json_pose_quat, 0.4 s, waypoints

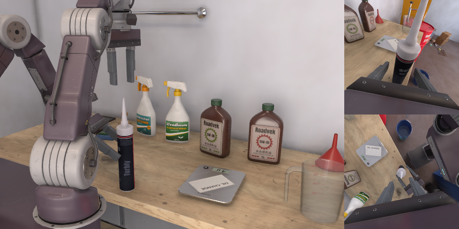R 412 -63 357, -1 0 -100, -96 28 0, 50. L 410 -51 130, 21 -79 -57, -97 -25 -1, 82. Camera -381 -681 546, 83 47 -29, 49 -87 0
{"right": {"position": [0.412, -0.063, 0.357], "rotation": [0.003, 0.601, -0.799, 0.000], "gripper": 0.050}, "left": {"position": [0.410, -0.051, 0.130], "rotation": [0.281, 0.700, -0.546, 0.366], "gripper": 0.082}}

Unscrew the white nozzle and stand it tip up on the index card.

{"left": {"position": [0.416, -0.076, 0.130], "rotation": [0.280, 0.702, -0.543, 0.365], "gripper": 0.070}}
